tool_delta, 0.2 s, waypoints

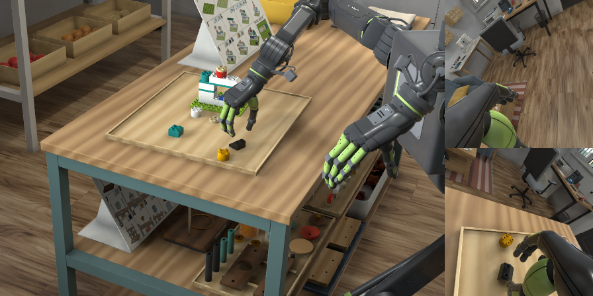R 84 847 1631, 0 100 0, -85 1 -52, 41, tips 15 19 124, 24 75 125, 6 75 125, -10 40 66, -21 39 59. L 269 619 1039, 0 100 0, 98 0 19, 96, tips 15 12 123, 21 -106 124, 4 -106 125, -13 -107 122, -28 -104 102. Base. Camera 912, 2 49 87, 100 -4 0

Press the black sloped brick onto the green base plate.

R500500504499500486499t500500500i500501500m500500500r500500500l499500500 L500500500500500500500 B500500500
